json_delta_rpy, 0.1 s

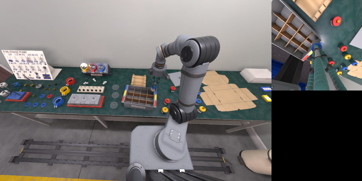R 494 11 175, -1 -1 -100, 97 -23 -1, 15. Base. Head 0 54. Camera 13 170 765, 58 0 -81, 0 -100 0

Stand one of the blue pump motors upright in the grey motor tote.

{"arm": {"position": {"x": 0.4, "y": 3.8, "z": -5.1}, "rotation": {"roll": -0.1, "pitch": 0.1, "yaw": -0.3}, "grip": 0.00}}
